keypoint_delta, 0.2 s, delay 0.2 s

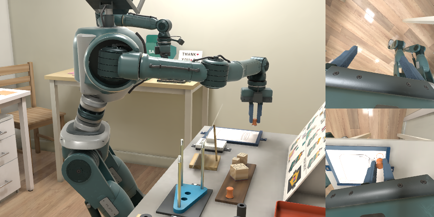R 351 413 1400, 0 100 0, 100 0 -9, 17. L 7 288 1815, 0 100 0, 8 0 -100, 110. Base. Camera 473, 0 25 97, 100 0 0

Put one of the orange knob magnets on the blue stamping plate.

R501516499505501500496501501 L500500500 B500500500
